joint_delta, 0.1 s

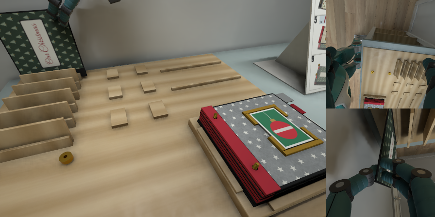R joints 81 22 -45 43 91 -64 -138, 660 36 161, 20 66 -73, -96 29 -1, 0, tips 0 -8 145, 12 7 146, -12 7 146. L joints 110 106 -71 126 -59 102 47, 289 343 354, 1 0 -100, 100 0 1, 126, tips 0 75 145, 12 -74 147, -12 -74 147. Torso joints 482. Base. Head -22 42. Camera 186 -31 243, 69 -28 -67, -37 -93 0

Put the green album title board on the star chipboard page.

R489543510556502479520500t500520489i500486493m500485493 L501499500501500500502500 B500500500 E500500
